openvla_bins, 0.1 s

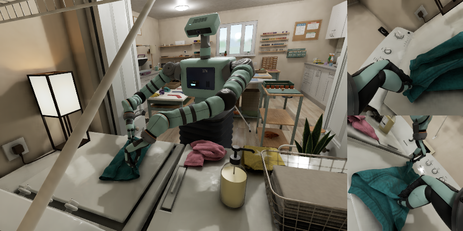R -217 132 898, 7 97 22, 9 21 -97, 0, tips 13 31 105, 18 41 105, 3 39 106. L -164 193 669, -12 96 27, 89 -2 45, 0, tips 12 -32 105, 18 -40 105, 2 -38 105. Base. Camera 470, -6 -93 -35

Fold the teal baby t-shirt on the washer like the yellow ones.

128 128 128 128 128 128 0 128 128 128 128 128 128 128 128 128 124 131 129 128 128 128 0 128 128 128 128 128 128 128 128 128 128 128 128
